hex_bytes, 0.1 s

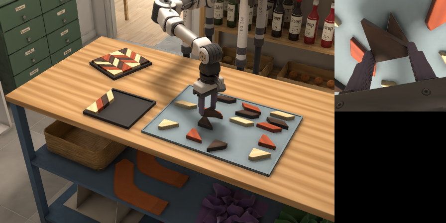R 130 929 1372, -2 100 -2, -78 -2 -63, 48. Base. Camera 1009, -1 56 83, 100 2 0

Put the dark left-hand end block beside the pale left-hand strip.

6C88928037F98008F9A7B800800800
